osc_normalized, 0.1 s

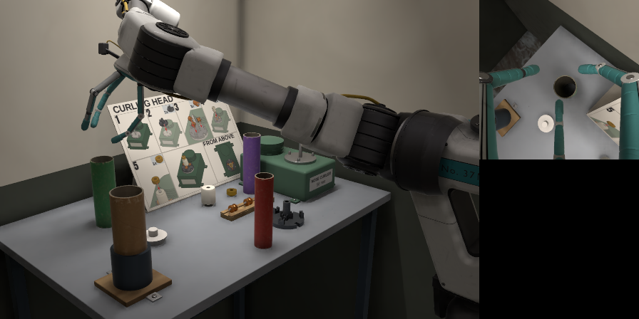R 259 -819 244, 48 -25 -84, -87 -28 -41, 74, tips 0 -44 199, 37 21 199, -37 22 199. Base. Camera 857 266 575, -66 -68 -32, -71 70 0

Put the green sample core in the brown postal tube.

[-0.002, 0.002, -0.021, 0.029, 0.049, 0.000, 0.16, 0.000, 0.010, 0.000, -0.009, -0.003, 0.000, 0.007, -0.007, 0.000, 0.000, 0.000, 0.000]
